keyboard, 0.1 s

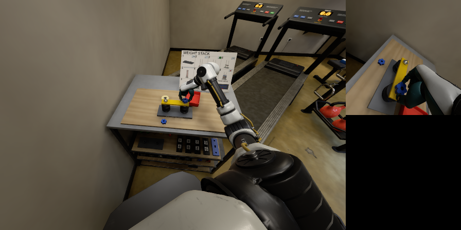R 78 484 533, 1 100 0, -97 1 23, 16, tips 15 25 125, 15 69 126, 7 43 74, -10 40 66, -21 39 59. Base. Head -28 49. Camera 1506, 0 77 64, 100 0 0

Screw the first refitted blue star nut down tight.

> e5 x16 thumb 2 9 -3 index 2 -10 -4 middle 0 0 -2 ring 0 -1 -2 little 0 1 -2
